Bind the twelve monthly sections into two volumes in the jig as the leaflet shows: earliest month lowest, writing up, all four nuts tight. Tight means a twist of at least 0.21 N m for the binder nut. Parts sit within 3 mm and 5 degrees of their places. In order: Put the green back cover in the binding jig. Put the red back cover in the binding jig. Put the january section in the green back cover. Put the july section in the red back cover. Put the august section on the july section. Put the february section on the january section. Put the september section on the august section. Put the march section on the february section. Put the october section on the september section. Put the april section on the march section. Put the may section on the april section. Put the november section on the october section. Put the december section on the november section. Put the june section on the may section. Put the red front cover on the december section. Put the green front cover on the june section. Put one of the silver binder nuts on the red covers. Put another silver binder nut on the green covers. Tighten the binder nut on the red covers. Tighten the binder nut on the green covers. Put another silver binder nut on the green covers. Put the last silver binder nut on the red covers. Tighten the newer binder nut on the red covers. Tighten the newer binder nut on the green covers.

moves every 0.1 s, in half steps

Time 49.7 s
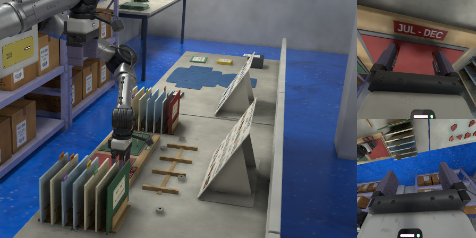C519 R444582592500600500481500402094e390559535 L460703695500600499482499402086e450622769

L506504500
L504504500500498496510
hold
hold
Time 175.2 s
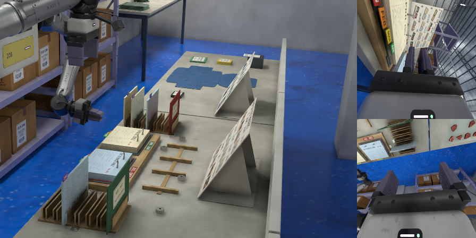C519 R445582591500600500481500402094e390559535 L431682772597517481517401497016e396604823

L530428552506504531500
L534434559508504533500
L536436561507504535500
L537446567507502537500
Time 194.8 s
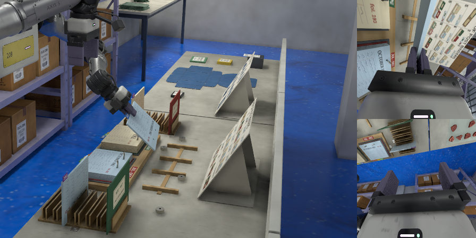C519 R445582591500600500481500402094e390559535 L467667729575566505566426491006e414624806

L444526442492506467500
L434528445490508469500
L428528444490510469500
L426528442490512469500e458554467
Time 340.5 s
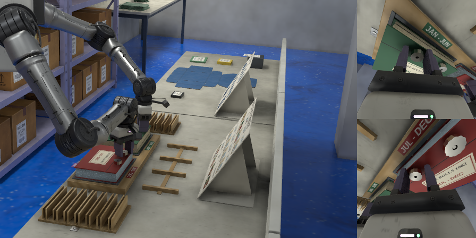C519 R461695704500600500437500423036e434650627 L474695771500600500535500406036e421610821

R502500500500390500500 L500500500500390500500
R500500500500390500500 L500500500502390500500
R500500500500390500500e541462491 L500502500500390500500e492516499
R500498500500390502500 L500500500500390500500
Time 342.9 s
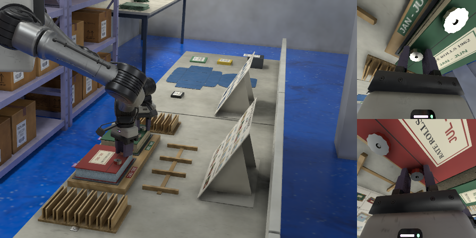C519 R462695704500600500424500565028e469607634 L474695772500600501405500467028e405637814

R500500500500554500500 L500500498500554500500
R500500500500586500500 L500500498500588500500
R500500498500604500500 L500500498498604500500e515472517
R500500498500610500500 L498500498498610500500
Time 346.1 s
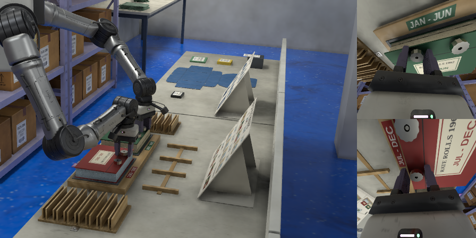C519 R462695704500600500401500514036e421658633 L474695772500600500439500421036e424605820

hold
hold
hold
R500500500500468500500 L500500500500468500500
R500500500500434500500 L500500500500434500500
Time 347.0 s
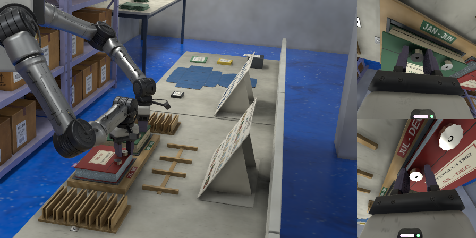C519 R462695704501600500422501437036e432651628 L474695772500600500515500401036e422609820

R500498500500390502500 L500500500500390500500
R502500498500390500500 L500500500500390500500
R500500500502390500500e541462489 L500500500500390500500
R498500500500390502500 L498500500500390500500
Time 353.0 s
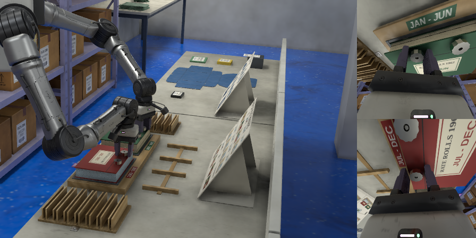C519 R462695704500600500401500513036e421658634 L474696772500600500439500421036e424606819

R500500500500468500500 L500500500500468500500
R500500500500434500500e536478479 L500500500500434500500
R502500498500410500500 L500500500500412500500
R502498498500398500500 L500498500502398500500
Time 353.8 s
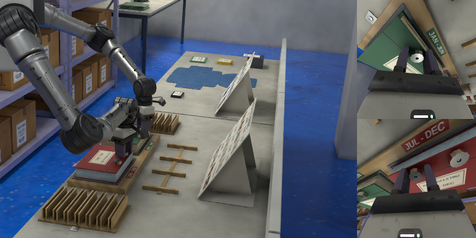C519 R461696704500600500463500407036e437647626 L474695772500600500561500421036e421611820

R500500500500392500500e543462489 L500500500500390500500e492514501
R500498500502390500500 L500500500500388500500
R502498500500390502500 L500500500502390500500
R500500500500390502500 L498502500502390500500
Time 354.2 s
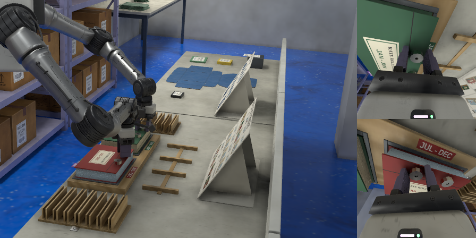C519 R462695704500600500542500409036e445639625 L474695772500600500600500491036e418615821

R500500500500390500500 L500500500500390500500
R500500498500390500500e534462499 L500500500500390500500e490516499
R500498500500390500500 L500500500500390500500
R500498500500390500500 L502500500500390500500
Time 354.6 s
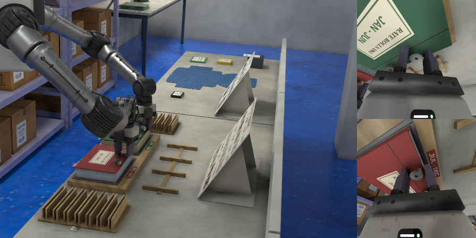C519 R462695704500600500595500469036e452632625 L474695772500600500575500566036e416619820

R500500502500390502500 L500500500500390500500
R500500500500390502500 L498500500500390500500
R500500500500390500500e527464508 L500500500500390500500e488518497
R500500500500390500500 L500500500500390500500
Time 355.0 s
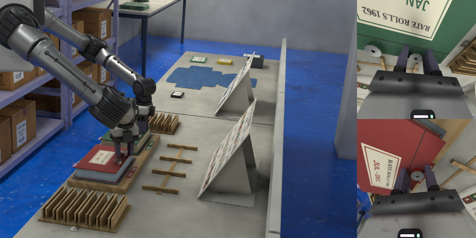C519 R461696704500600499592500539036e458625626 L474695772500600500513500599036e413623820

R500500502500392500500 L502500498500390500500
R500500500500390500500 L500502500500390500500
R500500500500390502500 L500500500502390500500e488520493
R502498500500390502500 L498500500502390500500
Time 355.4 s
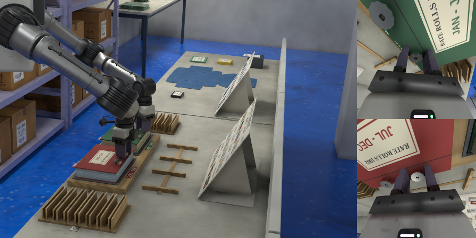C519 R461696704500600499535501594036e463618629 L474696772500600500436500577036e410628818

R502498500502390500500e523462516 L500500500500390500500
R500498500502390500500 L500502500500390500500
R498500500500390500500 L500500498500390500500
R500500500500394500464 L500500500500396500464e485522487
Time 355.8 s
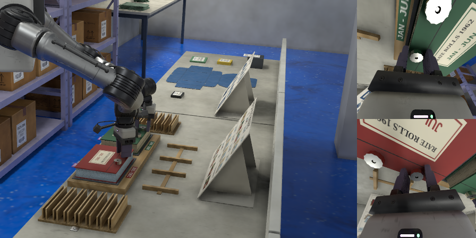C519 R461695704500600500446500584036e467610633 L474695771500600500400500497036e407634815

R500500500500418500500 L500500500500418500500
R500500500500450500500 L500500500500450500500
R500500500500504500500 L500500500500504498500
R500500500500554500500 L500500500500554498500
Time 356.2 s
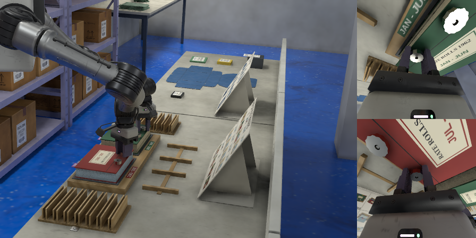C519 R462695704500600500427500568027e469607635 L474696772500600500404500472028e405636814

R500500500500588500500 L500500500500588500500e515476515
R500500500500602500500 L500500500500604500500
R500500500500608500500 L498500500500612500500
R500500498500610500500 L498500500500614500500
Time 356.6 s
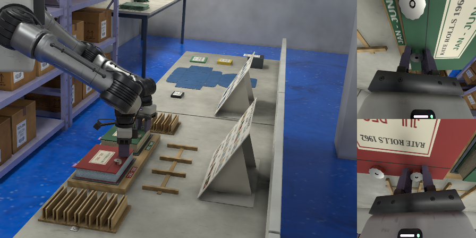C519 R461695705500600500499500600026e465614631 L474696772501600500414501551028e408632817

R500500498500610500500e483528487 L498500498500614500500e517470511
R500500498500610500500 L496500500500612502500
R500500496500610500500 L498500502500612500500
R500500496500610500500 L498500502500614500500
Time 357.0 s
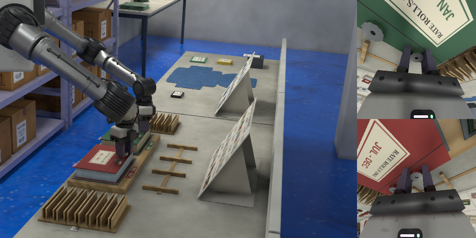C519 R462696705500600500572500569026e461621628 L474695771501600499479501598027e411626819

R500500496498610500500 L498500502502614500500e517472507
R498500496498610500500 L498500502500612500500
R498500496500610500500 L500500502500614500500
R498500496500608500500e477530492 L500500502500612500500
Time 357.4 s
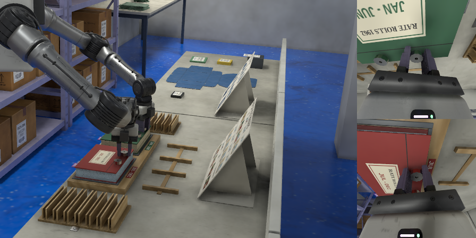C519 R462696705500600501600500495026e455628626 L474696771500600499557500582028e414621820

R496500496500608502500 L500500502500612500500
R496500496498610502500 L500500500500614500500e516476501
R496500496498610502500 L500500500500612500500
R496500496500610502500 L500500498500614500500
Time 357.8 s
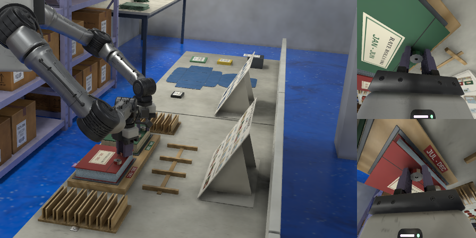C519 R462696705500600500565500424026e450635625 L474696772500600500599500513027e417617821

R496500496500610500500 L500500498500612500500
R496500496500610500500e468534502 L498502496500614500500e516478499
R496500498500610502500 L498502498500614500500
R496500498500610502500 L498502500500612500500
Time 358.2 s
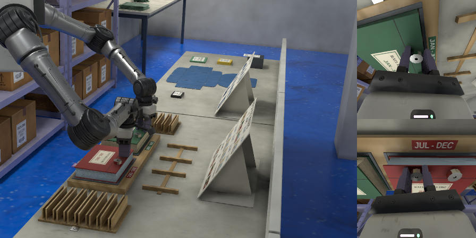C519 R462696705500600500490500400026e442642625 L474696772500600500577500436028e420612820

R494500498500610500500 L496502498500612500500
R496500498500612500500e459534511 L496500500500614502500
R496500500500612500500 L496500500500614502500
R496500500500606500500 L498500502500608500500e512476499
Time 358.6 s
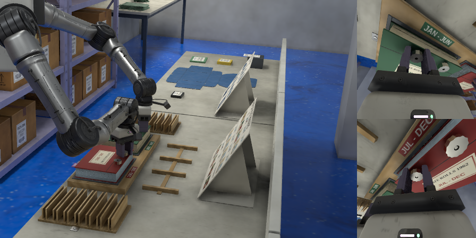C519 R462696704500600500421500438026e434650628 L474696771500600500506500400028e422609820

R496500500500584500500 L498500502500586500500
R496500500500558500500 L500500502500558500500
R496500500500530500500 L500500502500530500500
hold
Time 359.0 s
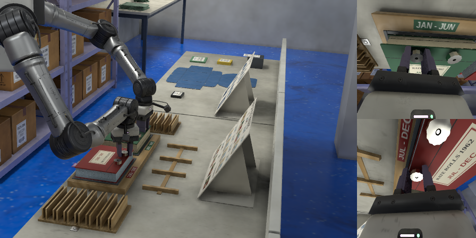C519 R462696704500600500405500469027e428654630 L474696771500600500469500405027e424607820

hold
R498500502500526500500 L500500502500524500500
R498500502500550500500e481512511 L500500502500548500500
R498500504502550500500 L500500502500550500500
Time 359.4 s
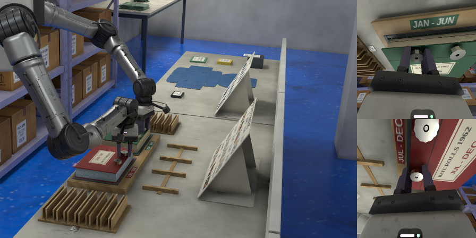C519 R462696704500600500401500487027e425656631 L474696771500600500455500411027e424606820

R498500502500538500500 L500500502500540500500
R498500502500520500500 L500500502500522500500
hold
L500500500502502500500
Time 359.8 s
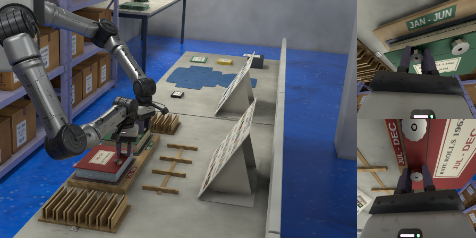C519 R462696704500600500400500504026e423657632 L474696771500600500439500421027e424606819

hold
hold
R498500502500502500510 L500500502500500498510
L500500502500500498509
hold
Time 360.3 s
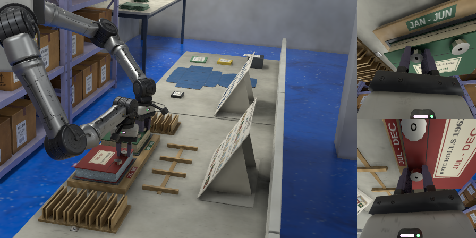C519 R462696704500600500400500504026e423657632 L474696772500600500439500421031e424605819

hold
R500500500
L500500498
R502500500500494500500 L500500498500496500500
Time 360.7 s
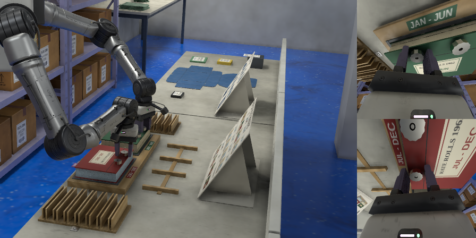C519 R461696704500600500400500504036e423657632 L474696772500600500439500421036e424605819

R500500500500472500500 L498500500500474500500
R500500500500448500500 L498500502500450500500
R500500500500428500500e538476481 L498500502500428500500
R500500502500414500500 L498500502500416500500
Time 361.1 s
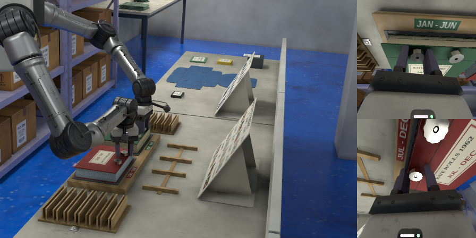C519 R461696704501600500407500463036e428654630 L473696772500600500476500403036e423607820

R502498500500408500500 L498500502500410500500e492508505
R500500500500412502500 L498500502500410500500
R500500500500432502500 L500500502500410500500
R500500500500454500500 L498500502500414500500
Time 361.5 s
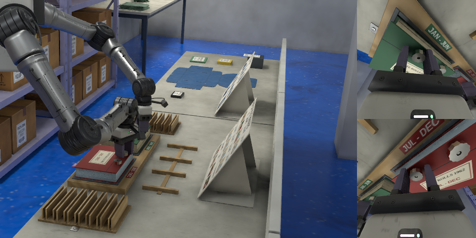C519 R462696704500600500442500419036e435649627 L473696772500600500541500409036e421610821

R500500500502478500500 L498500500500432500500
L500500502500454500500
R500500500500500500500 L502500504500478500500
hold
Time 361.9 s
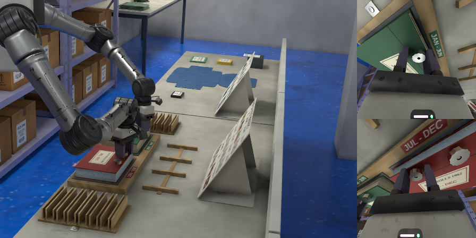C519 R462696704500600500447500415036e436648626 L473696772500600499565500424036e420612821

hold
R500500502500500500464 L500500502502500500464
hold
hold
hold
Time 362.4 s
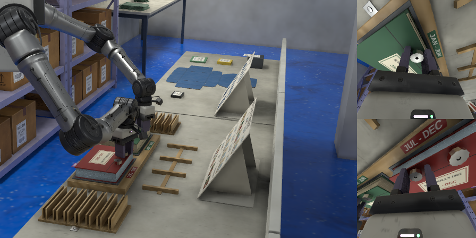C519 R462696704500600500447500415036e436648626 L474696771500600500565500424027e420612821

hold
hold
hold
hold
R496500500500506502500 L493500508500504502500
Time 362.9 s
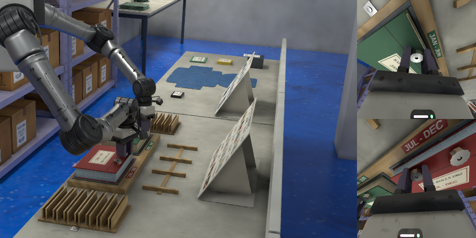C519 R462696704500600500447500415026e436648627 L474696771500600500565500424026e420612821

R496500500500530502500 L493500508500528502500
R496500502500558500500e481514507 L493500508500558500500e508484503
R498500502500582500500 L491500507502584500500
R498500500500594500500 L491502507502594500500
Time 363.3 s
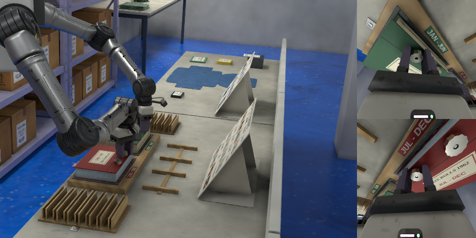C519 R462696704500600500421500439028e432651628 L474696771501600499535499406028e421609821

R496500502500578500500 L493502508502578502500
R498502504500552500500 L495502508502554502500
R498502502500528500500 L497502508502530500500
hold
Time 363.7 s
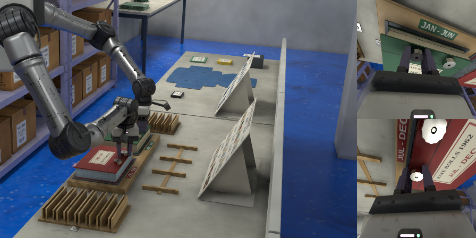C519 R462695704500600500403500476027e427655630 L473696771500600500495500400027e422608820

hold
R498502502500502500518 L497500508500504500518
hold
hold
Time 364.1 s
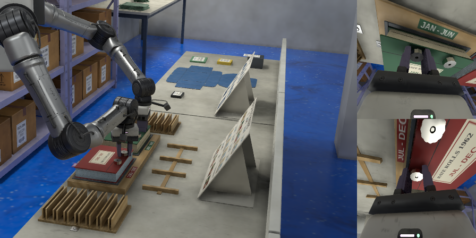C519 R462695704500600500403500477027e427655630 L473696771500600499493499400027e422608821

hold
L498500504
hold
hold
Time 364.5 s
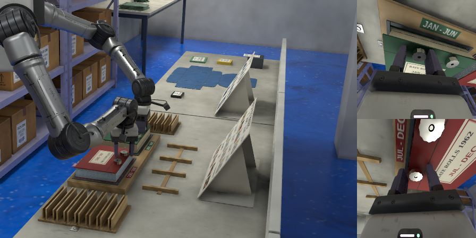C519 R461696704500600500403500478045e426655630 L473696772500600500493500400045e422608821

R502498500
R500496502500498500500 L500498500502498500500
R500488500500492500500 L500490500500492500500
R500480498500486500500 L500480498500486500500
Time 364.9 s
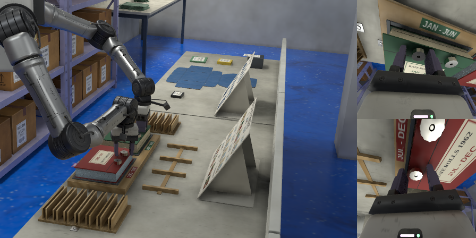C519 R461695704500600500403500475045e427655630 L473695772500600500495500400045e422608821

R500474494500478500500e519484485 L500472494500478500500
R497472488500470500500e522482478 L499472484500472500500
R496482474500466500500e515482465 L496484472500466502500
R493494463500466500500 L493494459500464502500
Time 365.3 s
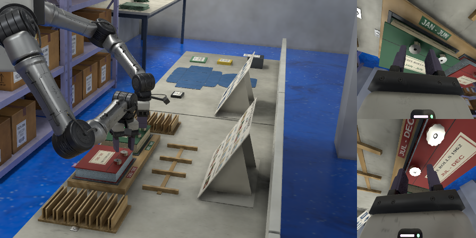C519 R461690702500600500410500456045e431651626 L473690769500600500515500401045e422606821

R491500457500464500500 L491500455500464500500
R491500459500464500500 L493500455500466500500
R493500459500464500500 L493500457500466500500e514508477
R493500461500466502500 L495500458500464500500
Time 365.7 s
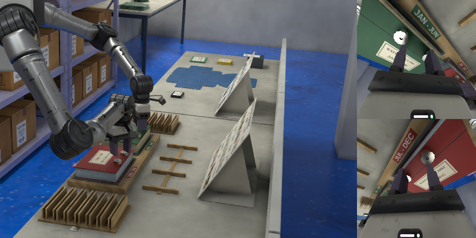C519 R459690693500600500425501434045e431647616 L471690760500600500541500409045e425609817

R493502461500466502500 L495502460500464500500
R493506465500466500500 L493506463500466500500
R496516476500470500500 L494516475500470500500
R497526488500474500500 L497526488500474500500
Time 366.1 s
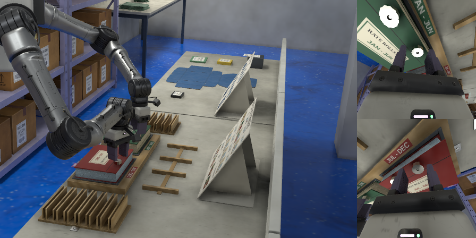C519 R458691685500600500443500418045e431644608 L470691752500600500562500422045e426612813

R498526498500480500500 L500526496500480500500
R500520500500486500500 L500522500500486500500
R502512500
R502504500500498500500
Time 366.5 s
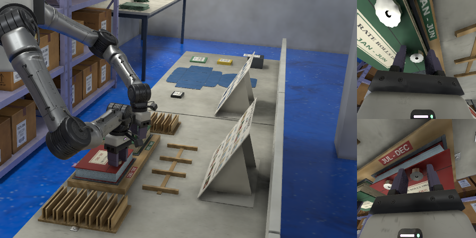C519 R458696685500600500453500412045e431644608 L470696752500600500570500429045e426615811

hold
R498500500500500500460 L500500500500500500460
R498500500500500500460 L500500500500500500460
R500500500500500500460 L500500500500500500460
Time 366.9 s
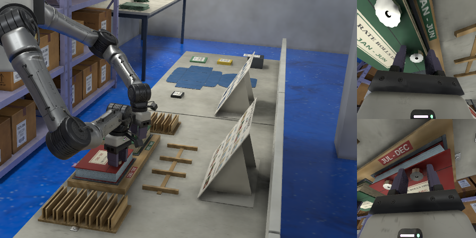C519 R458696685500600500453500412045e431644608 L470696752500600500570500429045e426615811

hold
L500500500500500500464
R500500500500500500465
hold
